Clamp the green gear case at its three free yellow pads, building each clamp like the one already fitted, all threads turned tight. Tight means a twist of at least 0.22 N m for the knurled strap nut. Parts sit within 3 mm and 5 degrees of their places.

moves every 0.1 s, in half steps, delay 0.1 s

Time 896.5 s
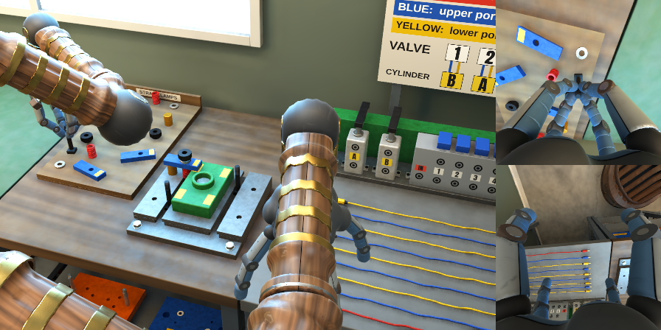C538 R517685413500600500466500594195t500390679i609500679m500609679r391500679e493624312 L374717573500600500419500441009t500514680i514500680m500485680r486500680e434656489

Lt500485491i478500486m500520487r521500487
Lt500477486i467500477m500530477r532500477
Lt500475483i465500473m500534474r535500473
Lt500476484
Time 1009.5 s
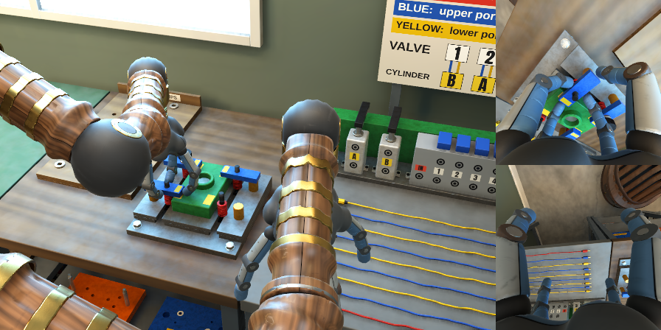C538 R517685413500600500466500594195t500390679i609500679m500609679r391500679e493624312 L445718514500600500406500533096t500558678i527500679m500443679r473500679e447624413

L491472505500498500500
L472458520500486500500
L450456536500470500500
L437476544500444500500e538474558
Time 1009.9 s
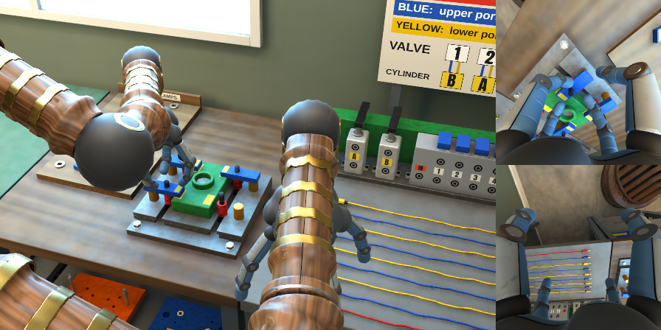C538 R517685413500600500466500594195t500390679i609500679m500609679r391500679e493624312 L441712517500600500404500526096t500558678i527500679m500443679r473500679e448622414

L435498544500422500500e543468569
L440510541498412501500e542468572
L444514538501410502500e534472574
L449516532501412502500e532468572
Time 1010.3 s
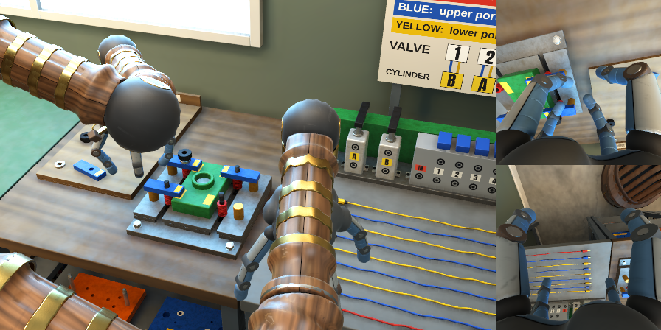C538 R517685413500600500466500594195t500390679i609500679m500609679r391500679e493624312 L428711525500600499405500468096t500558678i527500679m500443679r473500679e457616428

L451514532500412500500
L452512531500412500500
L452514531501410502500e521470579
L452514531501410502500e519466586
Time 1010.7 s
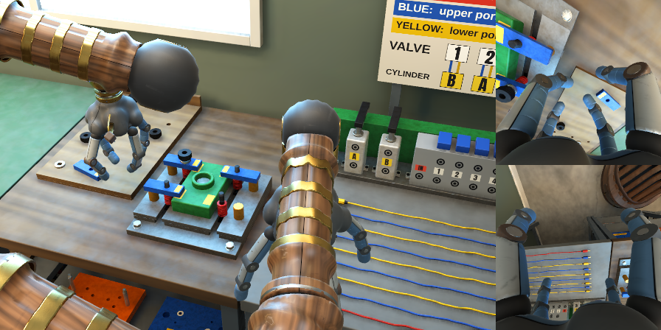C538 R517685413500600500466500594195t500390679i609500679m500609679r391500679e493624312 L417715532500600499446500416096t500558678i527500679m500443679r473500679e463610445

L452514531500412500500e514468591
L451514532500412500500e508472593
L451512534500412500500e504474592
L447514535501412502500e499474596
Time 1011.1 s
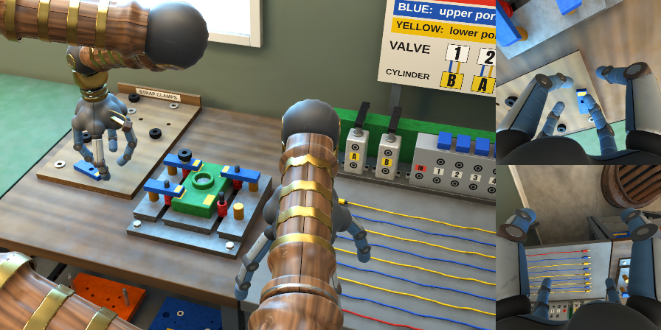C538 R517685413500600500466500594195t500390679i609500679m500609679r391500679e493624312 L407718539500600499512499401096t500558678i527500679m500443679r473500679e466603465

L446516537501412502500e492476602
L443520536500416500500e486484601
L445522535500426500500e482490594
L459520525500452500500
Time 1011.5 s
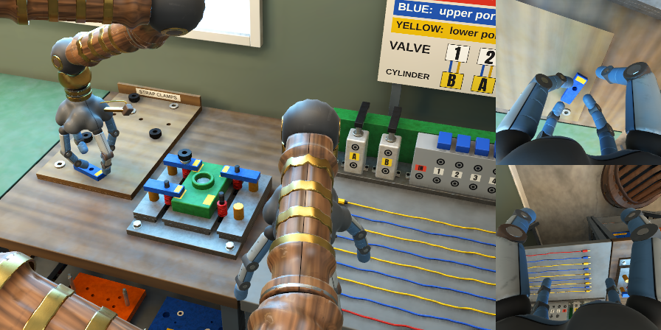C538 R517685413500600500466500594195t500390679i609500679m500609679r391500679e493624312 L395722547500600500570499428096t500558678i527500679m500443679r473500679e464598488

L477514514500478500500
L489506505
L496500499502498501500
hold
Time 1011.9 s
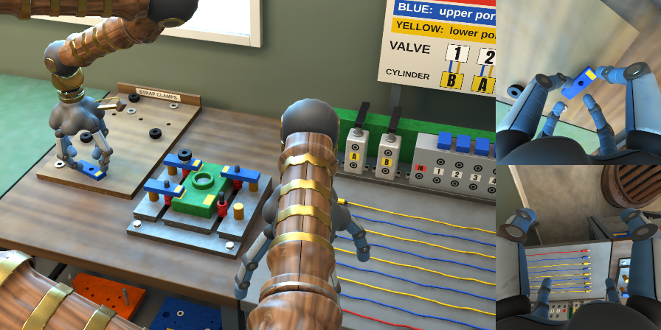C538 R517685414500600500466500594195t500390679i609500679m500609679r391500679e493624312 L391725550500600499581499441096t500558678i527500679m500443679r473500679e461599498

hold
hold
L498500501
L498504501
L498512499499502498500
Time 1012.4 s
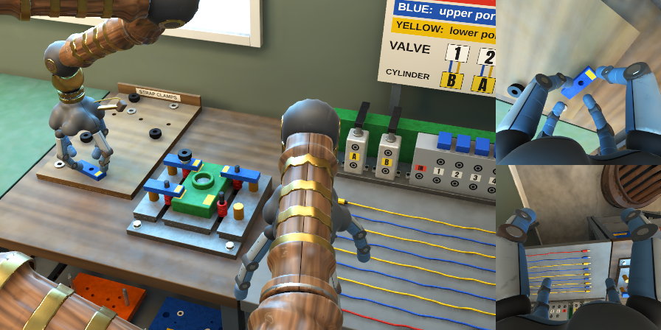C538 R517685413500600500466500594195t500390679i609500679m500609679r391500679e493624312 L391725550500600500581500441096t500558678i527500679m500443679r473500679e461599497

L498520499
L498526501
L498524499
L498516499
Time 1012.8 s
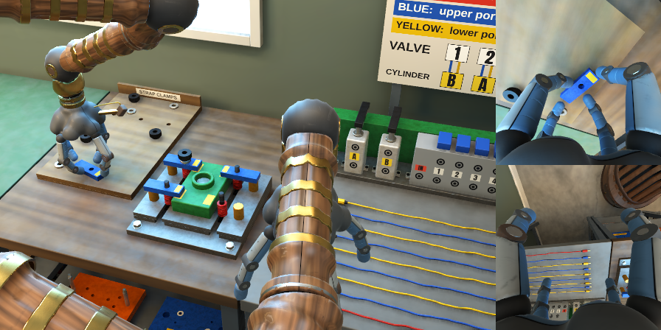C538 R517685413500600500466500594195t500390679i609500679m500609679r391500679e493624312 L391729550500600500580500441096t500558678i527500679m500443679r473500679e460603498

L498508501
hold
L498500499m499500500
hold
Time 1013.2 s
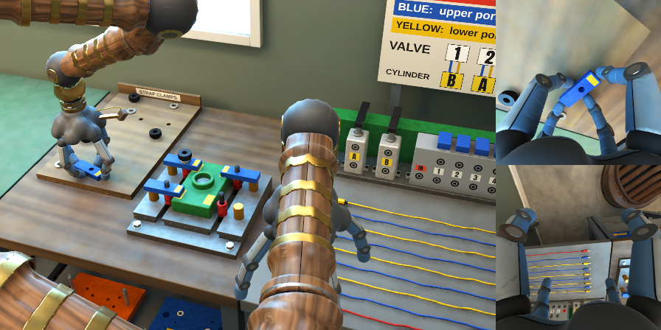C538 R517685413500600500466500594195t500390679i609500679m500609679r391500679e493624312 L391732550500600500580500441095t500558678i527500679m500443679r473500679e460604498

Li501499499m499499500
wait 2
L499500498m500499501
Li500500501
hold
L498502499
